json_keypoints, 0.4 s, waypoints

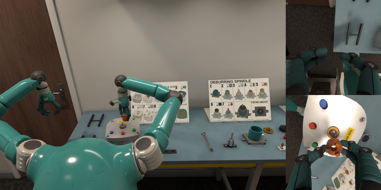R 473 -92 195, 0 -1 -100, 87 49 0, 30, tips 0 -24 145, 12 25 146, -12 23 146. L 439 335 251, 1 -1 -100, 0 -100 1, 26, tips 0 22 129, 12 -21 130, -12 -21 131. Base. Camera -464 -270 828, 89 6 -46, 4 -100 -6
{"right": {"points": [472.9, -90.9, 314.7, 451.1, -104.0, 194.7, 494.9, -79.1, 194.6], "thumb": [0.0, -23.7, 144.8], "index": [11.5, 24.8, 146.3], "middle": [-11.5, 22.9, 146.3]}, "left": {"points": [437.7, 336.6, 371.0, 438.7, 312.1, 251.3, 438.7, 358.2, 250.7], "thumb": [0.0, 22.2, 129.1], "index": [11.5, -20.9, 130.4], "middle": [-11.5, -21.1, 130.5]}, "base": [0.0, 0.0, 0.000]}

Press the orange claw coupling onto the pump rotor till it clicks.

{"right": {"points": [462.5, -77.9, 313.0, 449.0, -87.2, 192.8, 480.0, -69.5, 193.3], "thumb": [0.0, 5.3, 131.8], "index": [11.5, -0.1, 137.3], "middle": [-11.5, 0.1, 138.2]}, "left": {"points": [437.9, 336.7, 370.7, 439.0, 312.2, 251.0, 438.9, 358.3, 250.5], "thumb": [0.0, 22.2, 129.0], "index": [11.5, -20.2, 130.7], "middle": [-11.5, -21.2, 130.5]}}
